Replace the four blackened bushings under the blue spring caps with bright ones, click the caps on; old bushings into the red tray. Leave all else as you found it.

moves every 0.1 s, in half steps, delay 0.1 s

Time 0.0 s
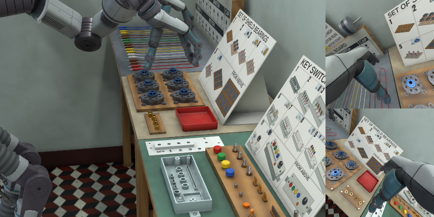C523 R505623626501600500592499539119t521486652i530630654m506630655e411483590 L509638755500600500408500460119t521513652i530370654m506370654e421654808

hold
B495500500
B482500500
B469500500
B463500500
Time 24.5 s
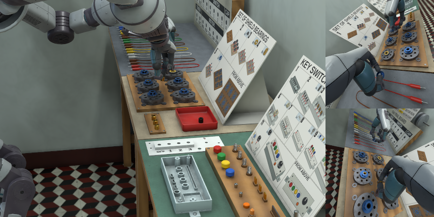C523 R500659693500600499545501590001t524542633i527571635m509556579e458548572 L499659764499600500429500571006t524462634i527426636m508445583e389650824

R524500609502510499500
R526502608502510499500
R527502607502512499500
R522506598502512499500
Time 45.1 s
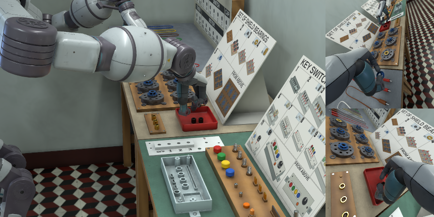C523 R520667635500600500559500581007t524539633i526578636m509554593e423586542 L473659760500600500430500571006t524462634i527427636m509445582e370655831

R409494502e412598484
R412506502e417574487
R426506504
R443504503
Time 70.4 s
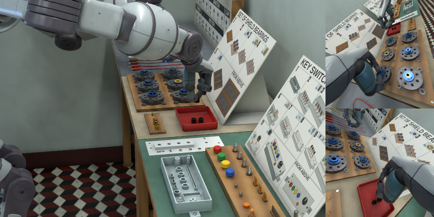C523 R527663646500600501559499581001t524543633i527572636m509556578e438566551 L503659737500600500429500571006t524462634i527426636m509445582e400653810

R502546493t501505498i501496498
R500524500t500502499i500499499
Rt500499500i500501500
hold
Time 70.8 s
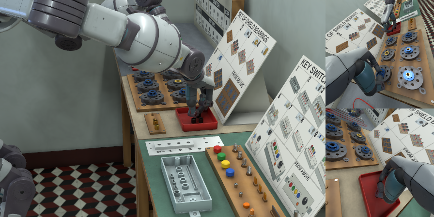C523 R528673643499600500559500581001t524543633i527572636m509556578e441567552 L503659737500600500429500571006t524462634i527426636m509445582e400653810

Rt500498500i500501500
Rt500496500i499504500m500499505
Ri499505500m500498509
Rm500499510
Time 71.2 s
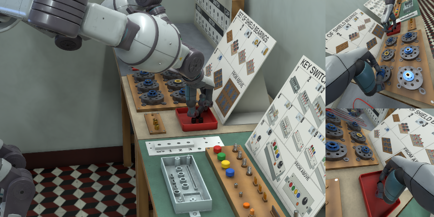C523 R528673643500600500559500581003t524541633i527574636m509556579e441566552 L503659737500600500429500571006t524462634i527426636m509445582e400653810

R500500500m500500508
Rm500500506
hold
hold
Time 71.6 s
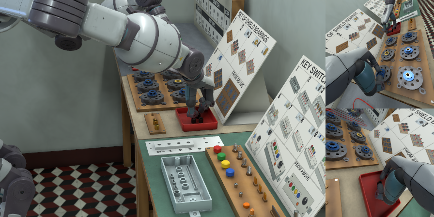C523 R528673643500600500559500581007t524538633i526578636m509554591e441566552 L503659737500600500429500571006t524462634i527426636m509445582e400653810

hold
R499480498
R492462496
R474460487
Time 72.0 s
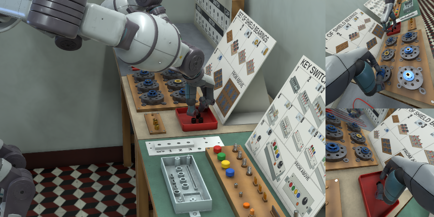C523 R527669643500600500559500581007t524538633i526578636m509554592e438568550 L504659737500600500429500571006t524462634i527426636m509445582e400653810

R457472478
R449482475
R442490473e407636462
R431500466e405610472
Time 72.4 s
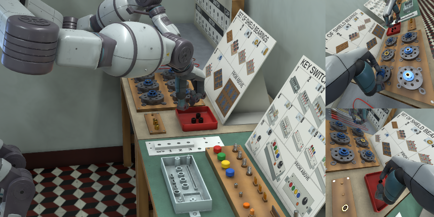C523 R517665638500600501559499581007t524538633i526578636m509554592e420592541 L503659737500600500429500571006t524462634i527426636m509445582e400653810

R422504461e400592478
R420502459e395596488
R424504461e401588495
R442506470
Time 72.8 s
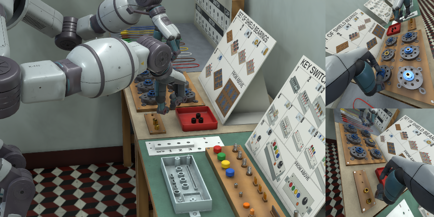C523 R503665630501600501559499580007t524538633i526578636m509554592e403608538 L503659737500600500429500571006t524462634i527426636m509445582e400653810

R461504480
R482502491
hold
hold
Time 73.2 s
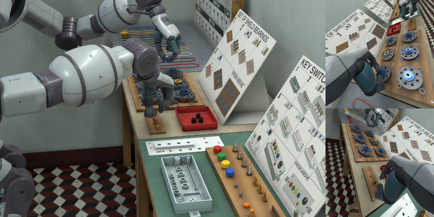C523 R496666627500600500559499580007t524538633i526578636m509554592e391617538 L503659737500600500429500571006t524462634i527426636m509445582e400653810

hold
R491514508
R485526517
R489532514
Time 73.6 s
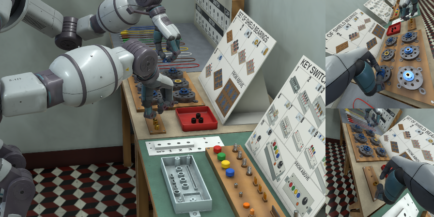C523 R494669628499600500559500580007t524538633i526578636m509554592e391617538 L503659737500600500429500571006t524462634i527426636m509445582e400653810

R495530507
R498520501
hold
R500500500
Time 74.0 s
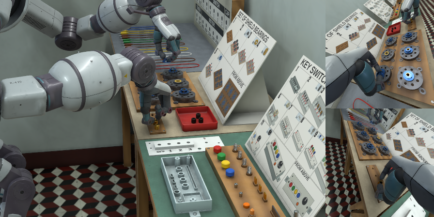C523 R494673629500600500559500581007t524538633i526578636m509554592e391618538 L503659737500600500429500571006t524462634i527426636m509445582e400653810

Rt500502500i500498499
Rt500505500i501494499
Ri501495500
Rt500504500i500495500
Rt500503500i500495500
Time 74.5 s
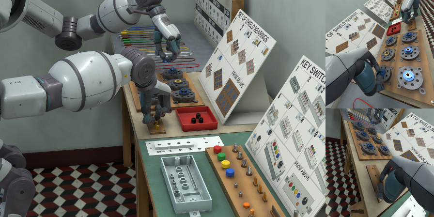C523 R493673629500600500559500581000t524543633i527573635m509554592e391618538 L503659737500600500429500571006t524462634i527426636m509445582e400653810

Rt500498500i500499500
Rt501501498i501498498m500500499
Rt501504497i501496497m500500496
Ri501495497
Rm500500496
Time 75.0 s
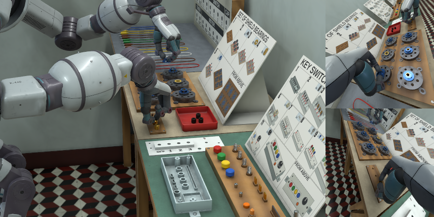C523 R493673629500600500559500581000t525542633i527572635m509554590e391618538 L503659737500600500429500571006t524462634i527426636m509445582e400653810

Rt500506498i501494498m500500496
Rm500500496
Rm500500496
hold
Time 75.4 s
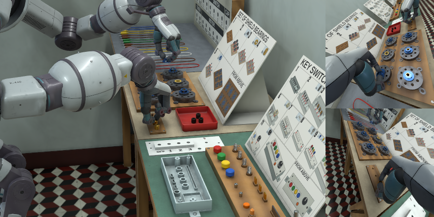C523 R493673629500600500559500581000t524542633i527572636m509554586e391618538 L503659737500600500429500571006t524462634i527426636m509445582e400653810

R500496500i501494497m500500496
R500492500
R500488500
R500484500m500501498
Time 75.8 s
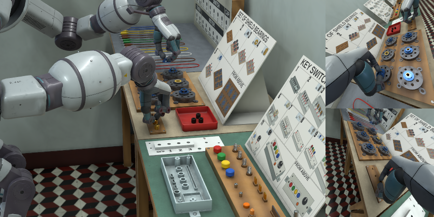C523 R493672629500600500559500581000t524542633i527572636m509554581e391618538 L503659737500600500429500571006t524462634i527426636m509445582e400653810

R501472502
R502460509
R508450532
R515448557
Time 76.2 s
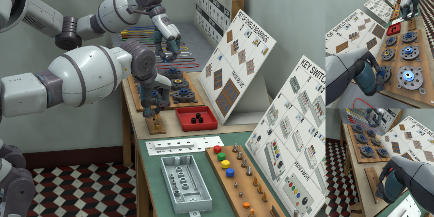C523 R494666630500600500559500581001t524542633i527572636m509555579e392617538 L503659737500600500429500571006t524462634i527426636m509445582e400653810

R521466583
R525486598e609402507
R525498591
R519500575
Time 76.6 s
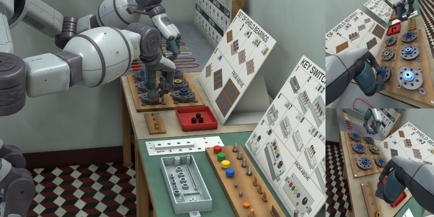C523 R498659646499600500559501580001t524542633i527572636m509555579e410603539 L503659737500600500429500571006t524462634i527426636m509445582e401653810

R514500566
R516500564
R520502569e591380552
R518502573
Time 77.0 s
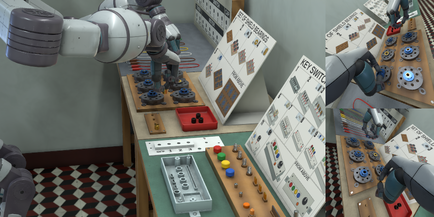C523 R502659662500600499559501580001t524542633i527572636m509555579e435571548 L503659737500600500429500571006t524462634i527426636m509445582e400653810

R520504585
R525502598
R528502608
R528502611
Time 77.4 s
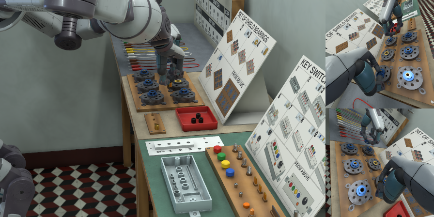C523 R507659682499600500559501581001t524542633i527572636m509555579e456553568 L503659737500600500429500571006t524462634i527426636m509445582e400653810

R525506601
R522510588
R516518564
R511524540
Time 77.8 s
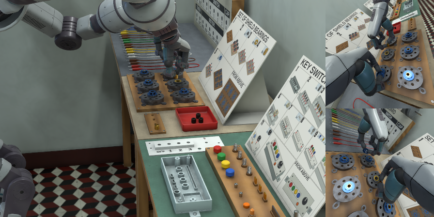C523 R512661702499600499559501581001t524542633i527572636m509555579e470549587 L503659737500600500429500571006t524462634i527426636m509445582e400653810

R507520518502500499500
hold
R500500500
hold
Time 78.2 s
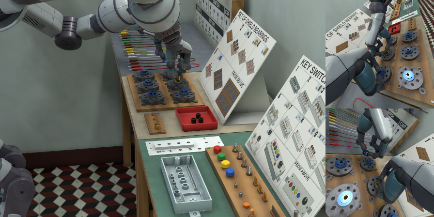C523 R513664706500600500559501581001t524542633i527572636m509555579e472550590 L503659737500600500429500571006t524462634i527426636m509445582e400653810

hold
R500504500
R500508500
R500510500
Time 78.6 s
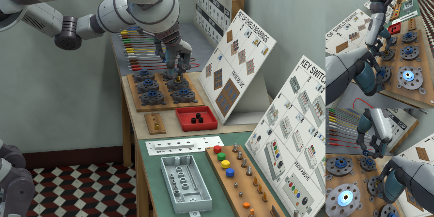C523 R513664706500600500559500581001t524542633i527572636m509555579e472551589 L503659737500600500429500571006t524462634i527426636m509445582e400653810

R500510500
R500510500
R500510500t501505498
R500508500t500502499i500497499
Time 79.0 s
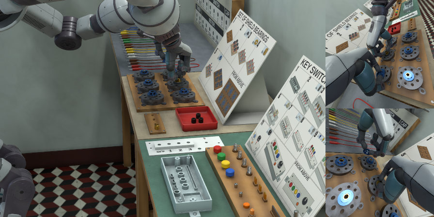C523 R513666706500600500559500581001t524542633i527572636m509555579e472552590 L503659737500600500429500571006t524462634i527426636m509445582e400653810

Rt500499500i500501500
hold
Rt500499500
Rt500498500i500502500
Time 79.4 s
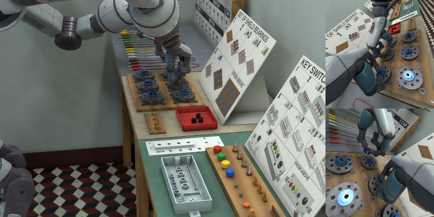C523 R513667706500600500559500581001t524542633i527572636m509555579e473553590 L503659737500600500429500571006t524462634i527426636m509445582e400653810

Rt500497500i500503500
Rt500496500i499505500m500499504
Rt500498500m500500507
Rm500500507
Rm500500508
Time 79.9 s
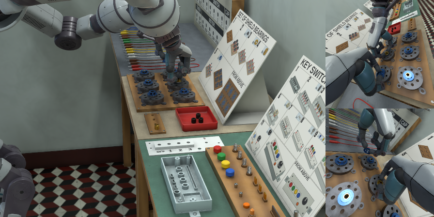C523 R513667706500600500559500581007t524538633i526577636m509554583e473553590 L503659737500600500429500571006t524462634i527426636m509445582e400653810

Rm500500506
Rt500501500m500500505
hold
hold
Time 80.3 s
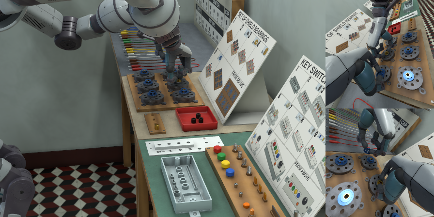C523 R513667706500600500559500581007t524539633i526578636m509555592e473553590 L503659737500600500429500571006t524462634i527426636m509445582e400653810

R500480500e492492493 Le507508502
R496460495
R483444473
R470440450500498500500t500498500i500502499 L500496497
